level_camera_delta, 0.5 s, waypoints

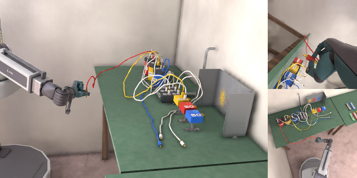R -213 650 1519, 82 17 54, -55 0 84, 0, tips 19 36 104, 20 58 104, 7 33 70, -8 29 64, -17 31 56. Base. Camera 1518, 2 38 93, 100 -5 0

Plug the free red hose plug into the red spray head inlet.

R501455500500500500500t502512493i502487492m500500500r499500499l501500501 B500500500
